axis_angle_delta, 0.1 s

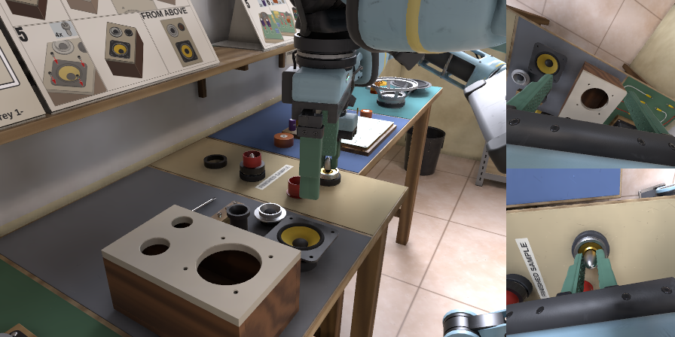R 501 -152 830, 0 0 -100, -99 11 0, 19. L 447 300 1034, 0 0 -100, 0 100 0, 110. Base. Camera 372 756 1250, 30 -85 -43, -95 -32 -2

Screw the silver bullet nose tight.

right position: 0.0 0.0 -0.1; rotation: 0.00 0.00 1.00 26.8; gripper: 3.4
left position: 0.0 0.0 0.0
base: 0.0 0.0 0.0
